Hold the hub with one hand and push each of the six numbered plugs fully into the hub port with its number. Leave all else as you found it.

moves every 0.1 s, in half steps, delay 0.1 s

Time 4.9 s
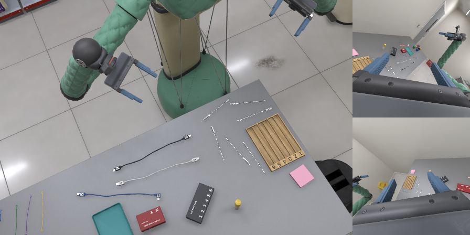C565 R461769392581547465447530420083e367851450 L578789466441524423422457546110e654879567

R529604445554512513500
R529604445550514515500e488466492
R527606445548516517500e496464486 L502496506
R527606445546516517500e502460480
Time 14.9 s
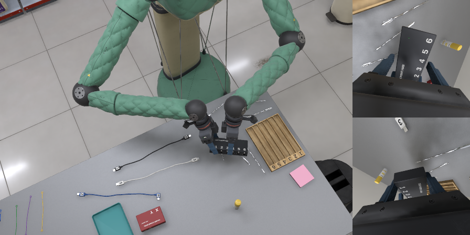C565 R517895391538583458513540591070e376865450 L531893390494591459488458410075e608873511

R500494504498500500500 L500496502500500500490
L500496504500500500490
L500496504500500500490
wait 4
R500496502500500500511
hold
hold
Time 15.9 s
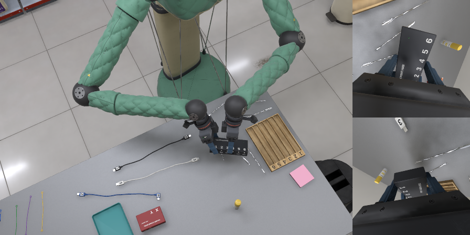C565 R517895391538583458513540591070e376865450 L531893390493591459488458410069e608874511

hold
R496488508e504510504
R488470518e500518512
R479456524e497526522
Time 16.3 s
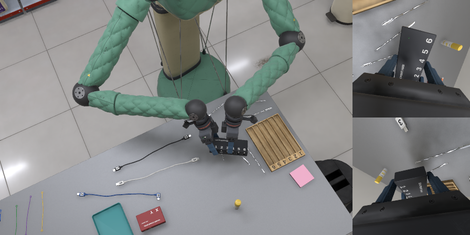C565 R516894391538583458513540591081e376865451 L531893390494591459488458410069e608873511

R469446523e495532530
R448448513496492506500e483520532
R426458496488478514500e449470523
R422472480481464522500e432420508 L500496502
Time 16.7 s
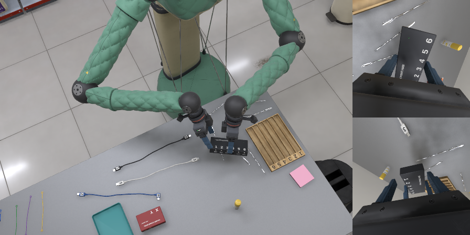C565 R509884395538583458510541591081e373869457 L531893390493591459488458410069e608873511

R437488475475452531500e442404493
R455500477471444537500
R464504479471442539500
R468502481473442539500 L504494504
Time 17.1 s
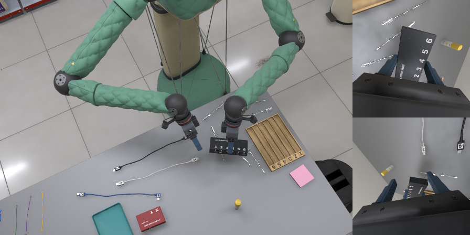C565 R495882390534583456470554579081e359849457 L531893390494591459488458410069e608873511

R468504481475442539500 L502494504
R468506481475442539500
R470506483475442539500
R472506481475440541500
